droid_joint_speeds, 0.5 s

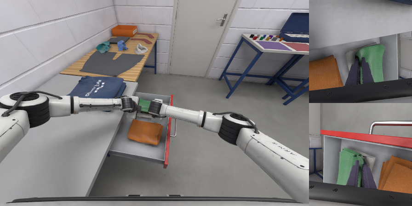R joints 57 8 -85 72 -153 74 173, 585 -28 737, 52 -9 -85, -84 15 -53, 11. L joints 75 25 -110 80 45 -45 -19, 610 112 736, 52 -9 -85, 83 -15 53, 9. Torso joints 359. Base. Head 0 48. Camera 149 0 1327, 67 0 -74, 0 -100 0

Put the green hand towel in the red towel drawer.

[-0.01, 0.00, 0.01, 0.03, 0.03, 0.05, 0.01, 0.94, 0.01, 0.02, 0.00, 0.05, 0.03, -0.04, 0.00, 1.00, 0.000, 0.000, 0.000, 0.000, 0.00, 0.00]
